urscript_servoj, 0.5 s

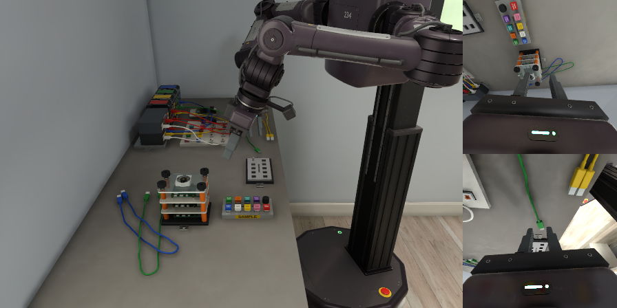R joints 83 66 -116 119 -44 -2 50, 360 -166 61, 1 41 -91, -100 5 1, 27. L joints 91 65 -85 100 -74 -1 97, 555 294 248, 34 -17 -93, 47 88 1, 40. Torso joints 778. Base. Camera 712 1038 640, -18 -86 -47, -97 22 -3
servoj([1.4442, 1.1451, -2.0183, 2.0832, -0.7633, -0.0423, 0.8692]) # right
rq_move(192) # right
servoj([1.5928, 1.1430, -1.4824, 1.7509, -1.2895, -0.0254, 1.6860]) # left
rq_move(162) # left
set_torso([0.778])
set_base([0.000, 0.000, 0.0000])

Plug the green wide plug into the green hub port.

servoj([1.4354, 1.1467, -2.0209, 2.0769, -0.7541, -0.0445, 0.8621]) # right
set_base([0.000, 0.000, -0.0002])
